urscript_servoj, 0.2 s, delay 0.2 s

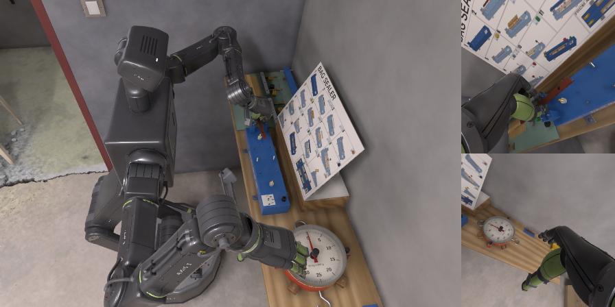R joints -9 99 62 93 97 -105 11, 343 -478 428, 0 0 -100, 100 0 0, 96, tips 15 -12 123, 21 106 124, 4 106 125, -13 107 122, -28 104 102. L joints 95 43 -94 130 56 -103 87, 420 177 143, -3 26 -97, -99 -14 -1, 1, tips 15 -34 124, 16 -57 126, 7 -45 63, -10 -42 57, -21 -42 51. Torso joints 424. Base. Camera 233 -730 1095, 5 62 -79, 100 -5 3
servoj([-0.1539, 1.7343, 1.0765, 1.6239, 1.7016, -1.8319, 0.2003]) # right
rq_move(0) # right
set_thumb([0.015, -0.012, 0.123]) # right
set_index([0.021, 0.106, 0.124]) # right
set_middle([0.004, 0.106, 0.125]) # right
set_ring([-0.013, 0.107, 0.122]) # right
set_little([-0.028, 0.104, 0.102]) # right
servoj([1.6646, 0.7431, -1.6387, 2.2745, 0.9782, -1.8025, 1.5225]) # left
rq_move(251) # left
set_thumb([0.015, -0.034, 0.124]) # left
set_index([0.016, -0.057, 0.126]) # left
set_middle([0.007, -0.045, 0.063]) # left
set_ring([-0.010, -0.042, 0.057]) # left
set_little([-0.021, -0.042, 0.051]) # left
set_torso([0.424])
set_base([0.000, 0.000, 0.0000])

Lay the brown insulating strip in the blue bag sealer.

servoj([-0.1523, 1.7374, 1.0780, 1.6222, 1.7042, -1.8342, 0.2019]) # right
servoj([1.7403, 0.3862, -1.7555, 2.0681, 1.0676, -1.7700, 1.7157]) # left
rq_move(255) # left
set_thumb([0.016, -0.044, 0.122]) # left
set_index([0.018, -0.047, 0.123]) # left
set_middle([0.007, -0.044, 0.064]) # left
set_ring([-0.010, -0.042, 0.058]) # left
set_little([-0.021, -0.042, 0.052]) # left
set_torso([0.423])
